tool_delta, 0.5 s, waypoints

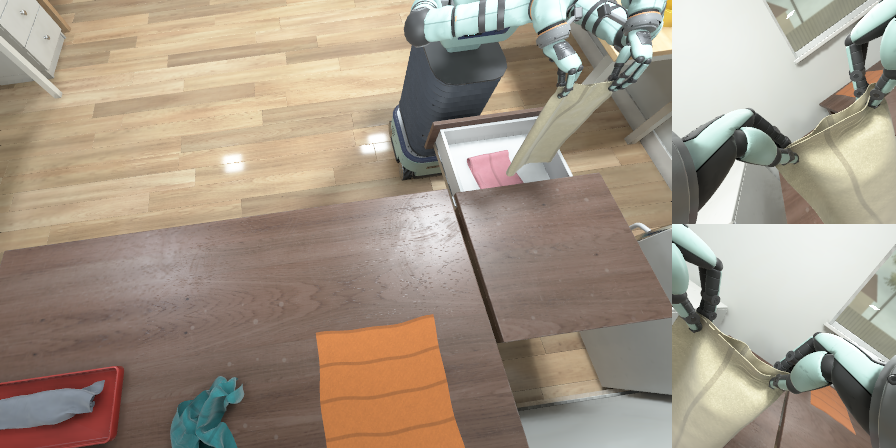R 531 604 597, 30 91 -29, 13 -34 -93, 0, tips 12 31 106, 22 39 104, 4 42 106. L 652 604 613, -21 91 -36, -12 34 93, 0, tips 12 -32 106, 16 -45 106, 3 -42 107. Base. Camera 1756, -4 92 39, 100 4 0

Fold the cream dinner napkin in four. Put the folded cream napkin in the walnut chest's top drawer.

R500500500t502520493i495491496m500493497 L500500500t502481493i500511496m501508496 B500500500
